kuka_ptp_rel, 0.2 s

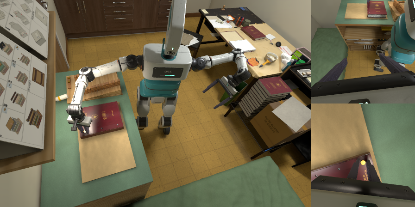R joints 55 75 -47 80 80 -96 -167, 434 -552 67, 0 0 -100, -21 -98 0, 27. L joints 55 106 -35 123 -41 80 -44, 307 293 258, 13 -58 -80, -93 -35 10, 128. Torso joints 376. Base. Camera 986 -248 1151, -58 14 -80, 8 99 12

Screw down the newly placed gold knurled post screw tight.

R: GRIP(0.2)
